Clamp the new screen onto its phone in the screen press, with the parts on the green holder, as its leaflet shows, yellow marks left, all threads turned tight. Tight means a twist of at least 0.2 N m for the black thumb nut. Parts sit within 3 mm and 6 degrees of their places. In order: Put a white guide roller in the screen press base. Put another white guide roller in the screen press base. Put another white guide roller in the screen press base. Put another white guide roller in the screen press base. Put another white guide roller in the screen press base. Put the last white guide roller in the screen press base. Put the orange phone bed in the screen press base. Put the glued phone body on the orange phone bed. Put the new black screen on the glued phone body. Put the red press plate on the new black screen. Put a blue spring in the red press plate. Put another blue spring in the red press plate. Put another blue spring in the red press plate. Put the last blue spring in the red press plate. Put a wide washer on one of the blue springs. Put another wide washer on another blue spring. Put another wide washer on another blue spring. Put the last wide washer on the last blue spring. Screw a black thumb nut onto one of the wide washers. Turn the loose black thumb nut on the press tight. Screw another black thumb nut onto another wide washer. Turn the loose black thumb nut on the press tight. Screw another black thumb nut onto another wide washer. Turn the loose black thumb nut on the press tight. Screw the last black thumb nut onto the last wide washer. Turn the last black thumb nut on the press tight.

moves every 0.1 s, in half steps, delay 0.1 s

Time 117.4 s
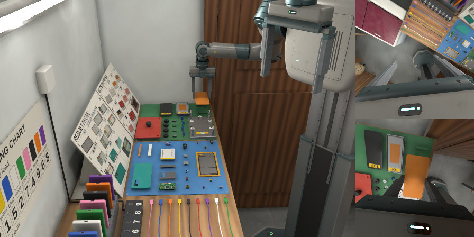C527 R525687666499600501600501503071e611624664 L559576436500600500438500579128e628524389

R498482373e477534481
R496506376500502500500
R497532380
R498560400498502500500
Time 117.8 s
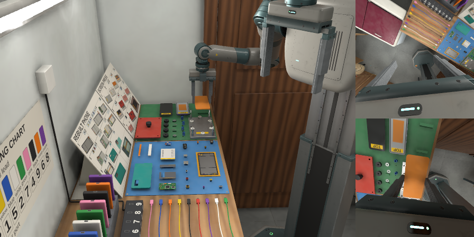C527 R524685644500600501600500502071e607629661 L559576436500600500438500579128e628524389

R499578424e492550457
R500582455e503542460
R501572477e507532468
R502552491
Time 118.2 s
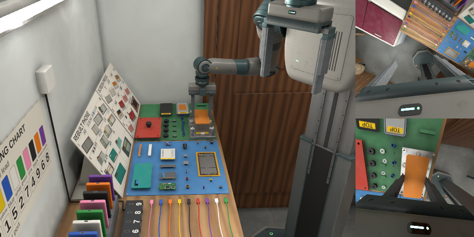C527 R523701632500600500600500501071e605639652 L559576436500600500438500579128e628524389

R503534497
R502518502
hold
R502500500
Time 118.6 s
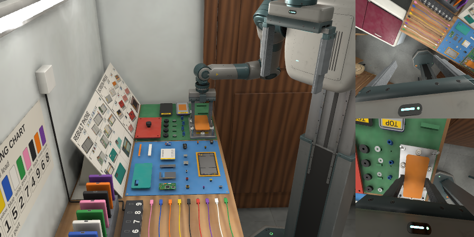C527 R523705631500600500600500501071e606640651 L559576436500600500438500579128e629524389

hold
hold
R502502502
R502508502
R502514502500502500500
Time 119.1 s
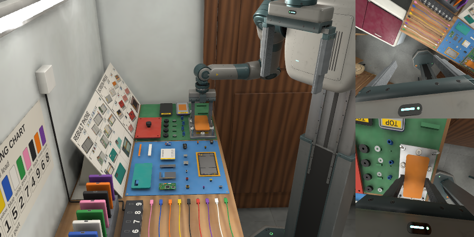C527 R523706631500600500600500502071e606640651 L559576436500600500438500579128e629524389

R502518500
R502518500
R502516500
R502510500
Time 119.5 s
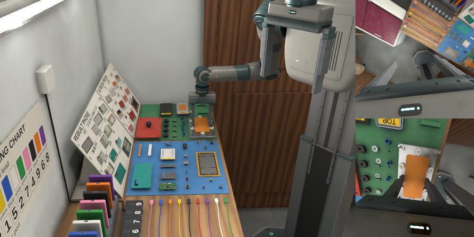C527 R523709631500600500600500501071e606641650 L559576436500600500438500579128e628524389

hold
hold
R502500502500500500510
hold
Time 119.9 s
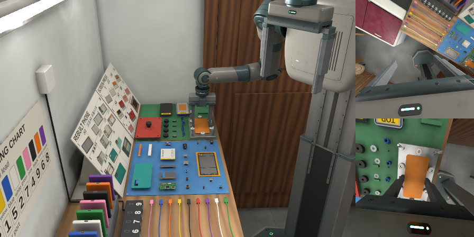C527 R523710631500600500600500501071e607641650 L559576436500600500438500579128e628524389

R502496502
R501476504
R496456511e491490514
R483444543500498500500e480478529
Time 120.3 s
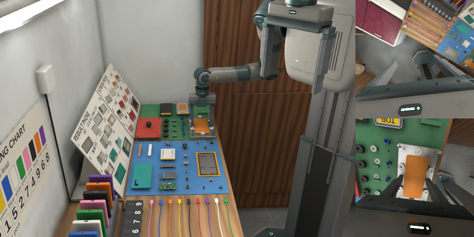C527 R523709631500600500600500501081e607641650 L559576436500600500438500579128e628524389

R466442575e470468540
R458450602e462460548
R452458612e459458546
R450468614e456460543
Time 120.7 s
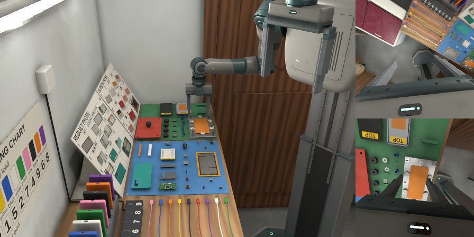C527 R519700642500600500600500501081e602636657 L559576436500600500438500579128e629524389

R449472616e453462537
R450480616e450464534
R450488616502498502500e449468530
R452502612e446474523
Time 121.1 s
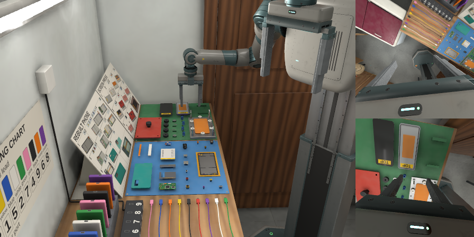C527 R509695663500600499600500502081e594629664 L559576436500600500438500579128e628524389

R457518600e446482516
R468534577e456494506
R481546550e469504497
R493544524e482510492
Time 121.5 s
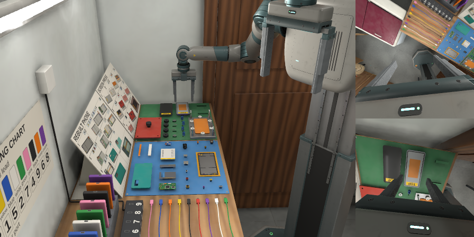C527 R501698682500600499600500502081e585625667 L559576436500600500438500579128e629524389

R498532509e490510492
R502516502e497508495
R504506499
hold
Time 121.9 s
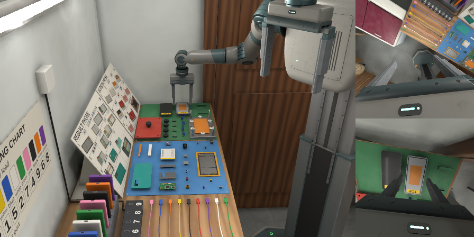C527 R500704685500600500600500503081e583626666 L559576436500600500438500579128e629524389

hold
hold
R503502497500498500503
R503508497
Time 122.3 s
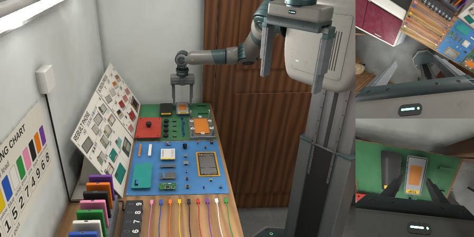C527 R500705685500600500600500503084e583627666 L559576436500600500438500579128e629524389

R503518497
R504524499
R502524500
R502520500
